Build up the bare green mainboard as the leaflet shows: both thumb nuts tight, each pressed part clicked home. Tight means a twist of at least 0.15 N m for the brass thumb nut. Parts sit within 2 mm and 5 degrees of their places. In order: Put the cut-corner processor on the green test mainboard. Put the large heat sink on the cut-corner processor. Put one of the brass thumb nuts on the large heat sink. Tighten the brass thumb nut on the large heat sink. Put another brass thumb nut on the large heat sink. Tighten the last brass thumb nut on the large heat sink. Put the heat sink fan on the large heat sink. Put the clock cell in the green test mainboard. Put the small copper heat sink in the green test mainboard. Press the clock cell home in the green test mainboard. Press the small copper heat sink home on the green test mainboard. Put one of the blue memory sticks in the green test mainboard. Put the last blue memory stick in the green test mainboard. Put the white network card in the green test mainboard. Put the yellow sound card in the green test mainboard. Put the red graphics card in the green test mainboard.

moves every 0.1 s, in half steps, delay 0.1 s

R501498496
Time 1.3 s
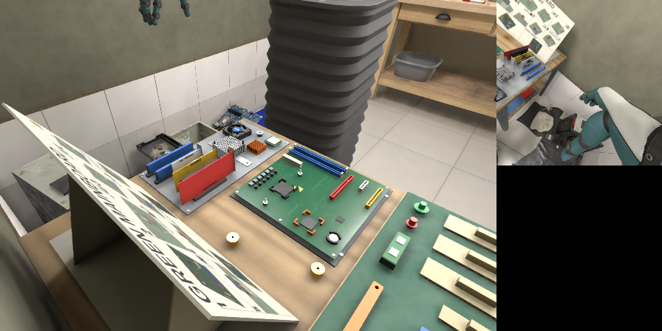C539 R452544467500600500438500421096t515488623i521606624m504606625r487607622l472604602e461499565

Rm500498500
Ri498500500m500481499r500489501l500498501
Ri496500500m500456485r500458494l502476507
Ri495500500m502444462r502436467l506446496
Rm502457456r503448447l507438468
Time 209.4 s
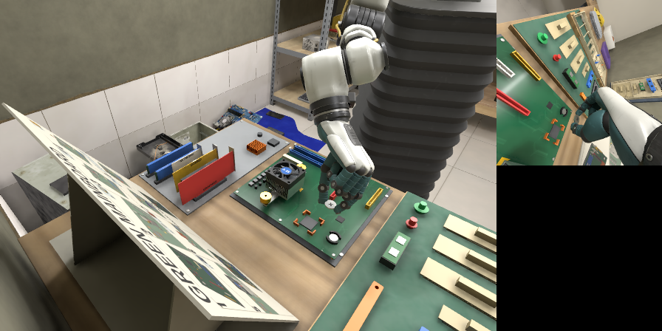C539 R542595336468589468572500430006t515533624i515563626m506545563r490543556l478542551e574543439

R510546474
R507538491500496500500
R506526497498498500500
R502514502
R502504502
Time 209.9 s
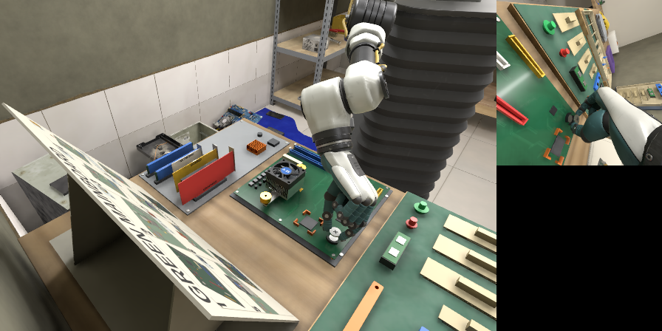C539 R543602334469589466574501432006t515533624i515563626m506545563r490543556l478542551e574539433

hold
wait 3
R503496504
hold
hold
R503494504
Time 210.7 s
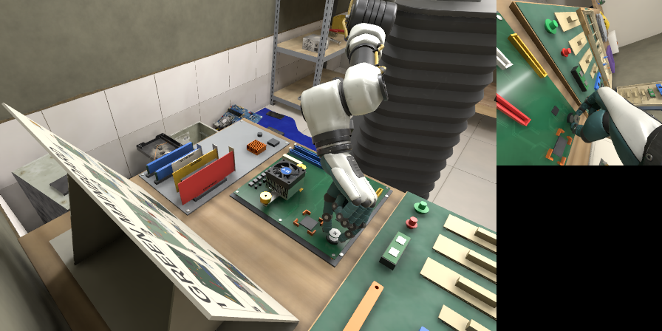C539 R543602334468589466574500432006t515533624i515563626m506545563r490543556l478542551e574539433

hold
hold
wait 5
R502500502502500500500
R502504502
R502506500
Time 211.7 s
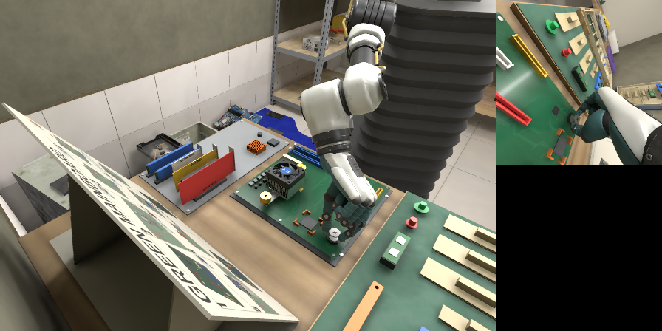C539 R543603334469589467574501432006t515533624i515563626m506545563r490543556l478542551e574539433

R502504502
R502502502
hold
hold
hold
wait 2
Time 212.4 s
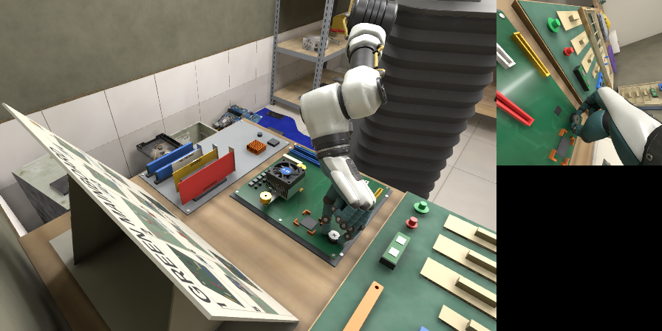C539 R543604334469589467574501432006t515533624i515563626m506545563r490543556l478542551e574538432

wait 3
Rt501505499i501495499
Rt500501500i500499500
Rt500498500i500502500
Rt500496500i500504500
Rt500490500i500509500m500500502r500499502l500499501
Rt500483499i500518499m500498504r500499504l500499503
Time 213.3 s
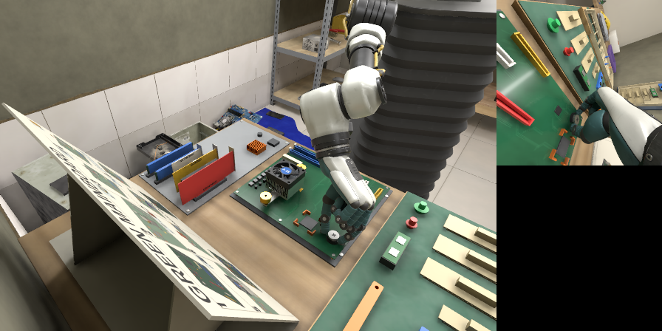C539 R543604334469589467574501432016t515526625i515569626m506545564r490542557l478541551e574538432

Rt500487500i500519499m500498508r500499503l500499503
Rm500499508r500499506l501499506
Rt500498500i500501500m500500506r500500504l500500504
Ri499495501m500500504r500500504l500500503
Rm500500502l500500502
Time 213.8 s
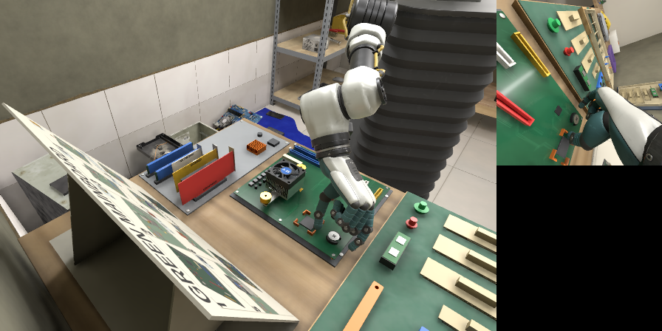C539 R543604334469589467574501432032t515516624i515581625m506543574r490541563l478540557e574538432

Ri500496500r500500502
R502488502
R502472502r500499501
R498452512r500499501l500499501
R489432532
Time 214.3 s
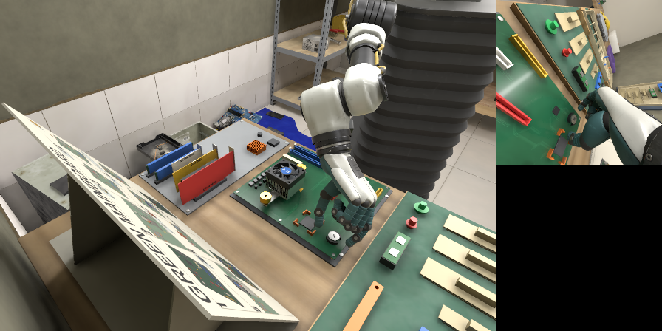C539 R543600334469589467574501432030t515515624i515578625m506543574r490541565l478540559e574540434

R474430558
R462438585498500502500l501500500
R455456604
R452470614498500500500
R450482615498500500500
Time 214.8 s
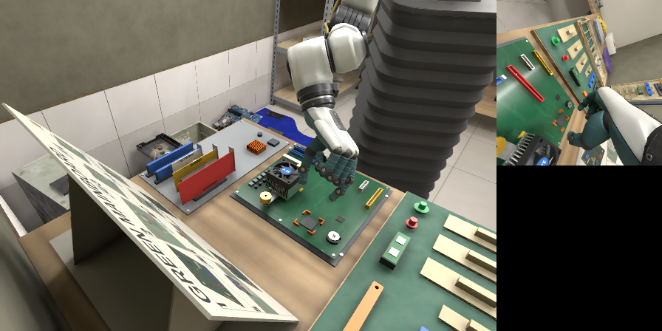C539 R533588357468588466573501432030t515515624i515578625m506543574r490540566l479539559e565548456

R450492615
R450498615498500502500
R451504617
R452510614
R452514612498500500500
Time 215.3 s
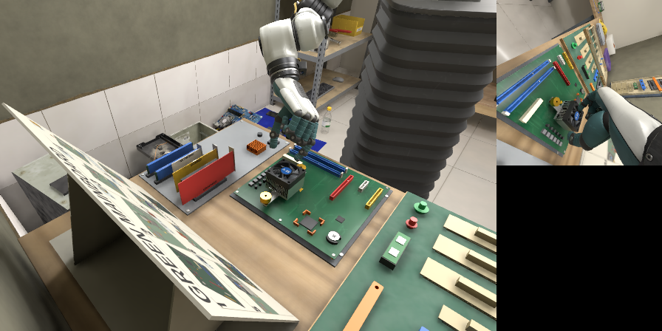C539 R521589384467587465573501432030t515515624i515578625m506543574r490540566l479539559e546543487

R455520606
R458524597
R465528580498500502500
R471532563
R480532545
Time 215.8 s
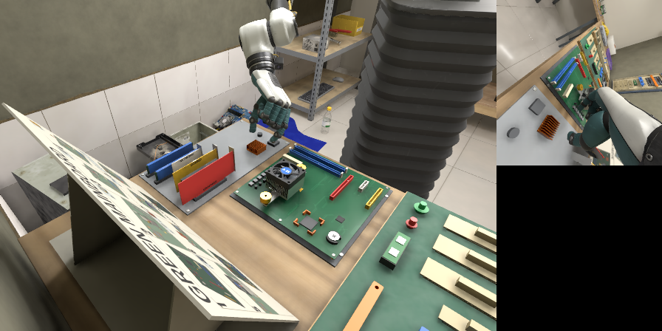C539 R512595403466587463573500432030t515515624i515578625m506543574r490540566l479539559e533525506

R490528528
R496520513
R501510504
hold
hold
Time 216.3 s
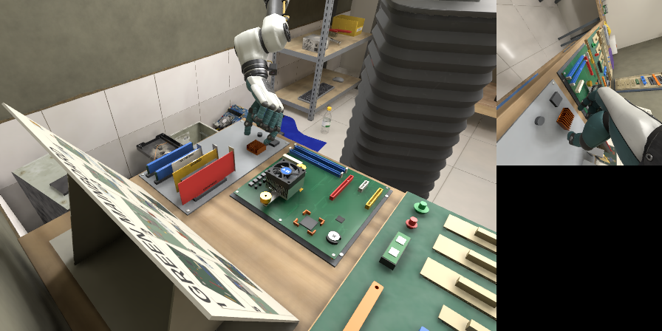C539 R510599407466587464573500432030t515515624i515578625m506543574r490540566l479539559e533524508

hold
hold
R502498498
R501498496
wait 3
R504502499
R504508499
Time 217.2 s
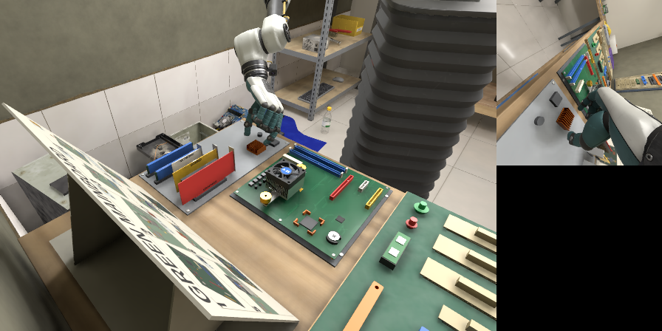C539 R510600406466587464573501432030t515515624i515578625m506543574r490540566l479539559e534525507

R502516500
R502518498
R502520498
R504516497
R504512499
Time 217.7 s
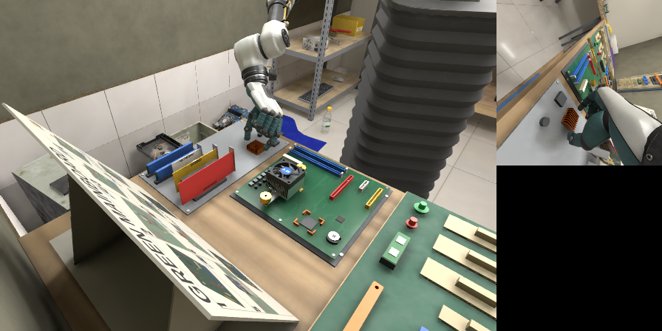C539 R510605406466587463573500432030t515515624i515578625m506543574r490540566l479539559e537530506

R502506500
hold
hold
R502498500
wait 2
Rt500505500i500495500
hold
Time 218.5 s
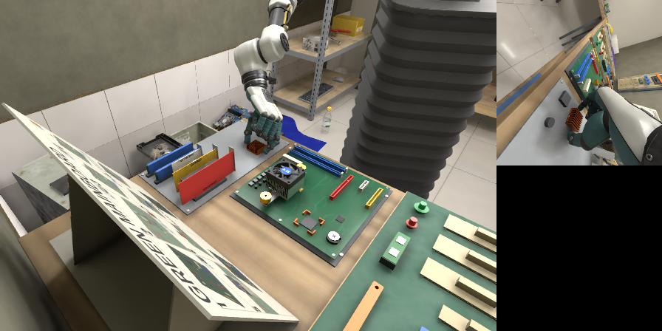C539 R510606406466587464573501432029t515516624i515577625m506543574r490540566l479539559e537531505

hold
Rt500504500i500496500
Rt500504500i500496500
hold
Rt500504500i500496500
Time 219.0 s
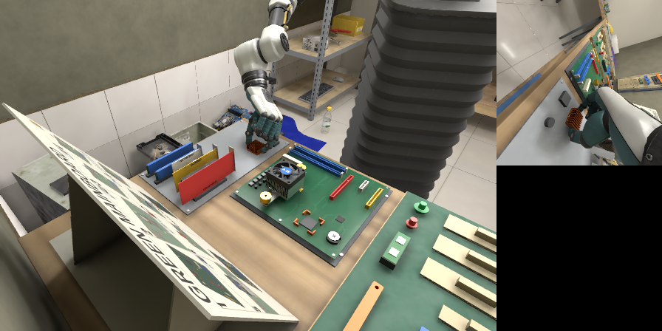C539 R510606406466587464573500432020t515522624i515571625m506543574r490540566l479539559e537531505

hold
Rt501509498i501491498m500500498r500500498l500500498
Rt501515496i502485496m500500497r500500497
Rt501516496i502484496m500500497l501500497
Rt501517496i502483496m500500497r500500497
Rm500500497r500500497l501501497
Rm500500497
Rm500500497r500500497l500500498
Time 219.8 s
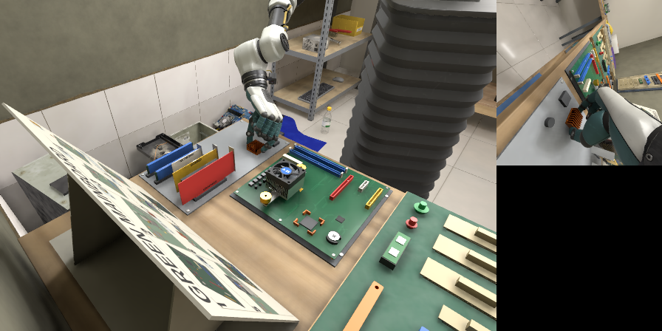C539 R510606406466587464573500432018t515524624i516569625m506543568r491540560l479540554e537531505

R502494498m500500497l500500498
R503482495m500500497r499501497l500500498
R507464491
R512446474m500501497l500501499
R519434453
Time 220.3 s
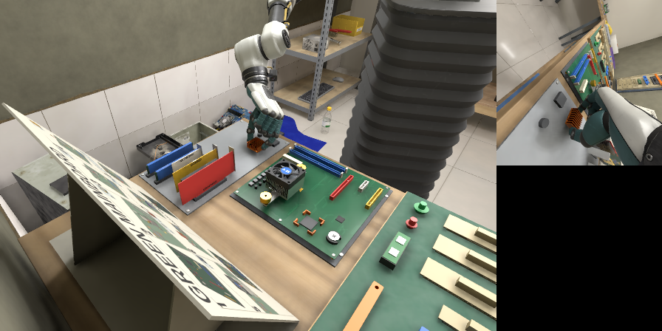C539 R511601404466587464573501432018t515524624i516569625m506544565r490541558l479540552e535528506

R528434427r500501499l500501499
R535436408
R539446397
R541452393m500501500r500501499l500501499
R543462393
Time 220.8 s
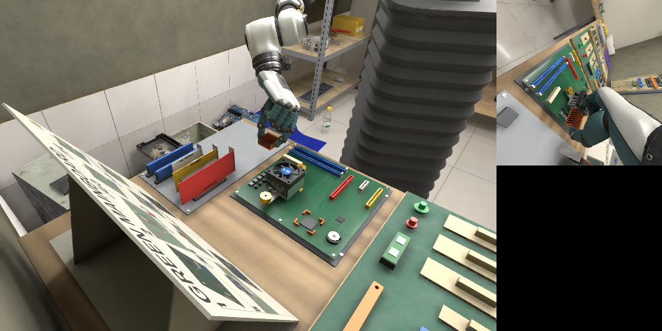C539 R519587381466587464573501432018t515524624i516569625m506545563r490542556l478542551e542539491

R544468390
R542480391
R542490389
R543506393
R541520397
